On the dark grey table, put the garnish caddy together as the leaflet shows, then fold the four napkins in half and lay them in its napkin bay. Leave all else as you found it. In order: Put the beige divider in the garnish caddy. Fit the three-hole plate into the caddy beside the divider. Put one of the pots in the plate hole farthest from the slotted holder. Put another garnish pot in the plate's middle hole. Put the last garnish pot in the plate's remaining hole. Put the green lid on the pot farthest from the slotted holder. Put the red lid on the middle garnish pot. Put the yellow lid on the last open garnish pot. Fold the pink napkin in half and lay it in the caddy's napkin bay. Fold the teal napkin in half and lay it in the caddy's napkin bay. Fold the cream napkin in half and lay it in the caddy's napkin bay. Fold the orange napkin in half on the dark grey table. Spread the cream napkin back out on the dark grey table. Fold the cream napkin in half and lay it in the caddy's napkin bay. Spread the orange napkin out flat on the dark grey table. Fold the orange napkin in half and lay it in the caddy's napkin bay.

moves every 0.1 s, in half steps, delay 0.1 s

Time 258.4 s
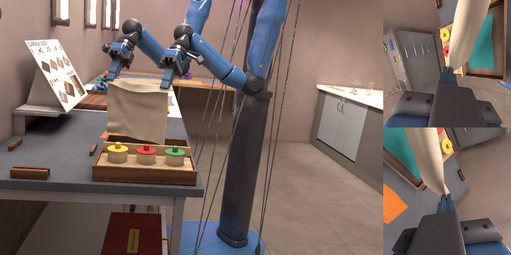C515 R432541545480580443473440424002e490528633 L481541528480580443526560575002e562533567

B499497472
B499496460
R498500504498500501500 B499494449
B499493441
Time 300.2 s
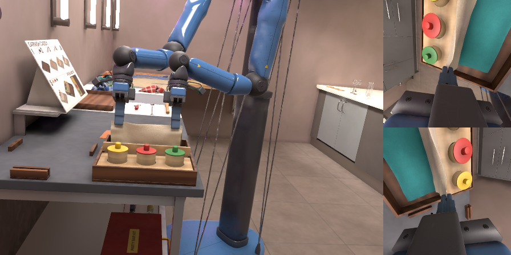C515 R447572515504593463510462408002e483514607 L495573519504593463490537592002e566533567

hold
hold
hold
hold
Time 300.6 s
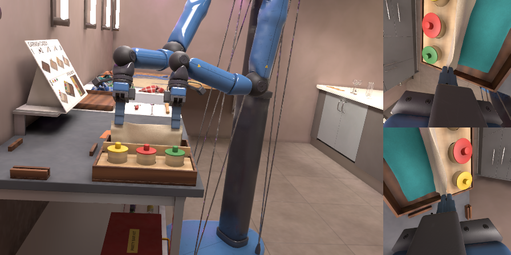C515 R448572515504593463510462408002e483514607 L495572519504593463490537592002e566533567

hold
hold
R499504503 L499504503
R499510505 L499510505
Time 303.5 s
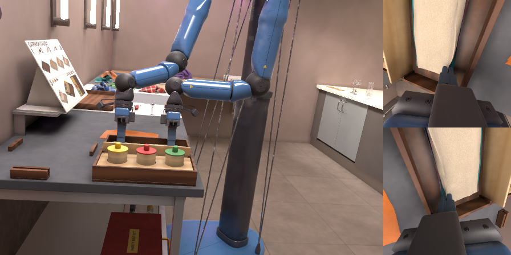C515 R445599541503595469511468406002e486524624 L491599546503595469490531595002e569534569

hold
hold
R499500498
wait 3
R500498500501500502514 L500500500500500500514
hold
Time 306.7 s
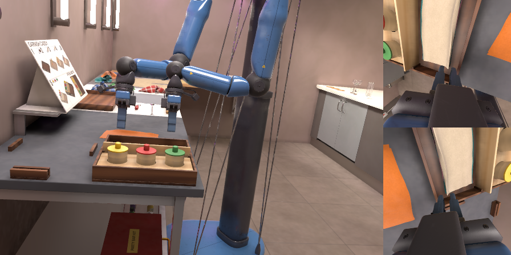C515 R441585550501595469507469405016e489527634 L488585554502595470494531595016e565534569

B498495447
B498495450
B498496462
B499499481
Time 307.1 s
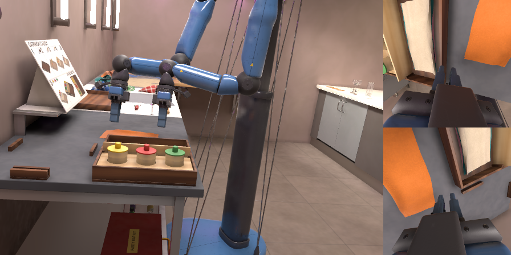C515 R430585572497595469492469405016e491527645 L477585568497595469508531595016e557534571

hold
hold
hold
hold
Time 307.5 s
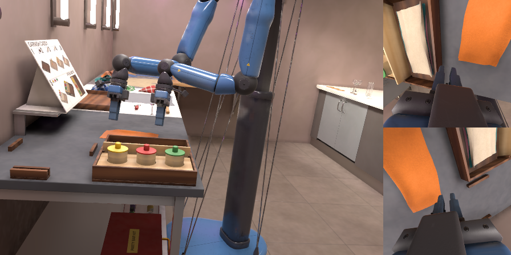C515 R430585574496595469491469405016e491527646 L477585569497595469510531595016e557534570

hold
hold
hold
hold
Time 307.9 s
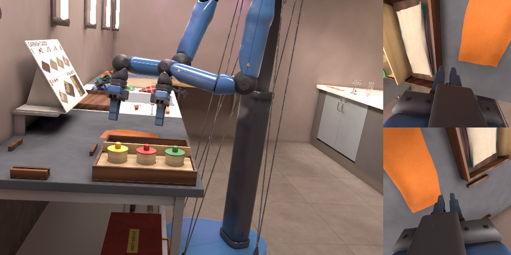C515 R429585574496595469491469405016e491527646 L477585570497595469510531595016e557534570

R500502507503500501512 L498502508503500501512
R497504518506498499500 L494506520506498499500
R495508531509498499500 L490510534509498499500
R494512541512498500500 L488512545512498500500
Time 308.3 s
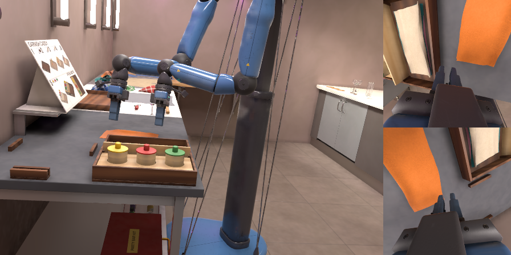C515 R429585577497596472491472404021e491527647 L476586572497596472509528596020e555533571

R495514550515498498500 L484514554515498498500
R494516555515498498500 L483514560518498498500
R492516556516498500500 L483516560516496500500
R494516555518496498500 L481516561516496500500
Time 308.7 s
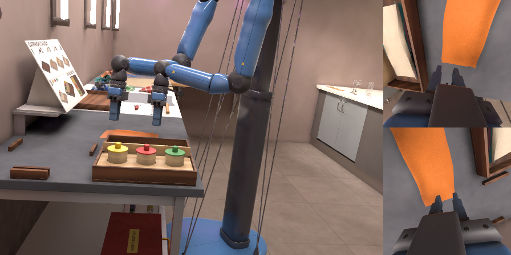C515 R428589588498598483492482402028e491528649 L472589585499599483508517598028e549533573

R495520553518496498500 L482520558518498498500
R493526549516498500500 L485524552516498500500
R494530536513500499500 L489528540513498499500
R496530524510500501500 L494530525512500500500
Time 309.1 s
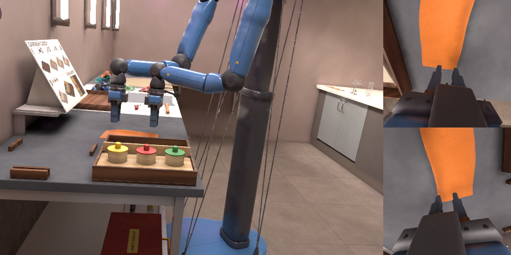C515 R426594600499600495494495400028e491528650 L469594597500600495506505600028e544532575

R497524514505500501500 L497524514
R497516507503500501500 L500516507503500501500
R498510504503500501500 L499510505503500501500
R498508504 L499508503
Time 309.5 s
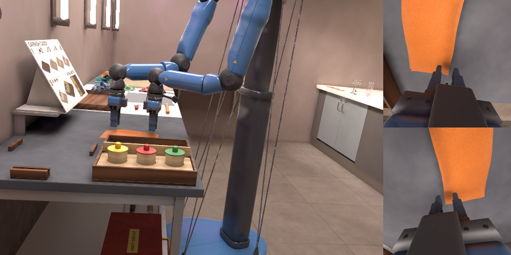C515 R426599602499600499495499400028e490527649 L468599600500600499506501600028e543532575

hold
R501500502
hold
L500500500
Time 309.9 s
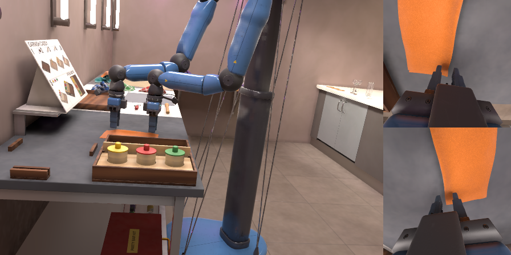C515 R425600603499600500495499400028e490527649 L468600600500600500506500600028e543532575

hold
R500502500 L498502501
R500506500 L499504503
R500510500 L501508502
R500510500 L500512500
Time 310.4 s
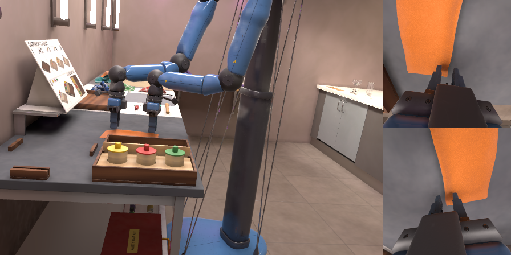C515 R425601603499600500495500400028e490527649 L468601600500600500506500600028e543532575

R500510500 L500512500
R501512502 L500510500
R501508502 L501508502
R500504500 L503506501
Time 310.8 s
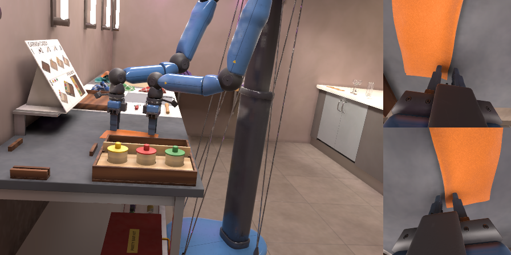C515 R425604603499600500495500400028e489527649 L468604600500600500506500600028e542532575

R500504500 L502504499
R500504500 L500504500
R500502500
L500500500
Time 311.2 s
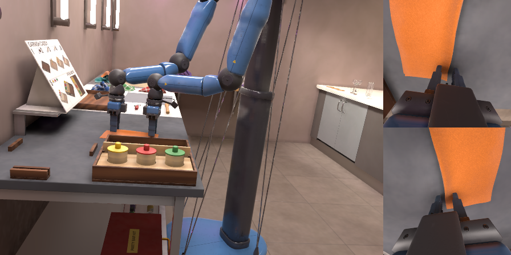C515 R425604603499600500495499400028e489527649 L468605600500600500506500600028e542532576

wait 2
L500500500
R500504500 L500504500
R500506500 L500506500
R500506500 L500504500
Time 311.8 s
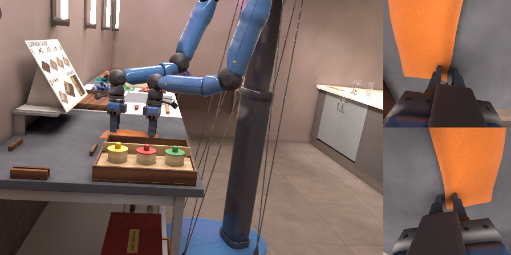C515 R425605603499600500495499400028e489527649 L468605600500600500506500600028e542532576

R500506500 L500504500
R500504500 L500506500
R501506502 L502506499
R500506500502500499500
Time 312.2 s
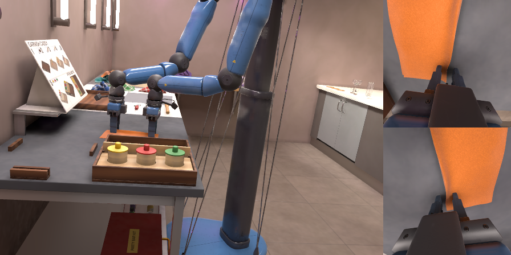C515 R425606603499600499495499400028e489527649 L468606600500600499506501600028e542532576

L500506500502500499500
hold
hold
R500506500500500500493 L502506499500500500493
hold
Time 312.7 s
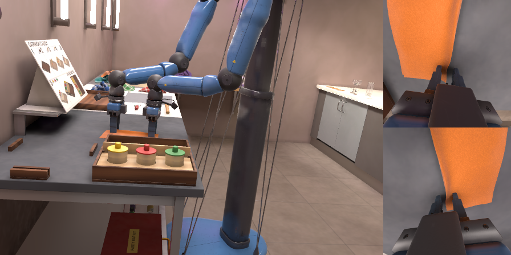C515 R425606603499600500495500400028e488527648 L468606600500600500506500600028e542532576

R502504499
L502506499502500499493
hold
R501504502502500499493 L501504502503500501494
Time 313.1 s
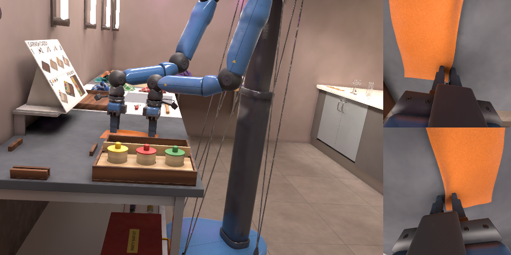C515 R425606602499600499495499400021e489527648 L468606600500600499506501600015e542532576

hold
R499504503500500500495 L501504502500500500497
R499506503
R498506501502500499496 L501506502502500499497
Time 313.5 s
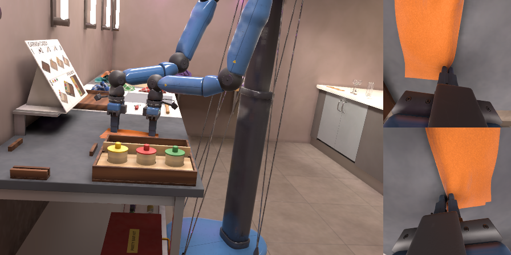C515 R426606603499600499494499400011e489527648 L468606600500600499506501600003e542532576

R499506503502500499500
R499506503
L500506500500500500504
R500506500500500500497
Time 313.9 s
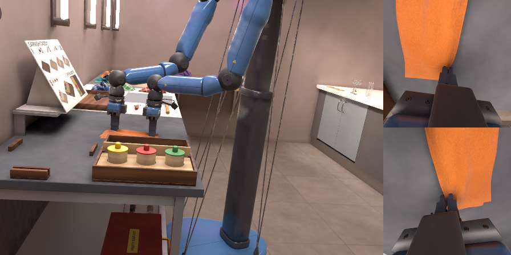C515 R426605602499600500495500400008e488527648 L468606600500600500506500600002e542532575

R499506498500500500504 L501506497
R499504498502500499497 L500506496
R501504497 L500506496
R500504496 L500508493
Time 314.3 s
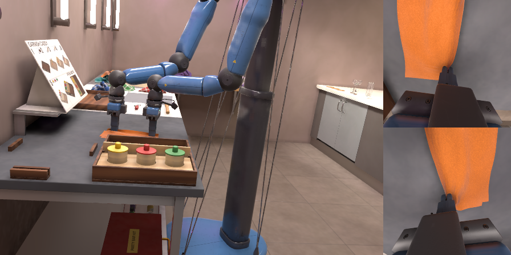C515 R426605602499600500494500400002e488526648 L468606600500600500506500600002e542532575

R499504494499500498504
L500506493
R499506494 L501506490
R500504493
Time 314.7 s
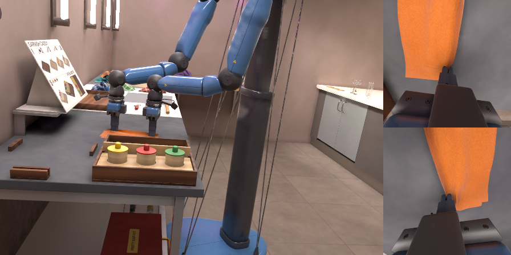C515 R425605602499600500494500400002e488526647 L468606599500600500506500600002e542532575

R499504491 L500508493
R499506491 L501508490
hold
R500506493 L501506490
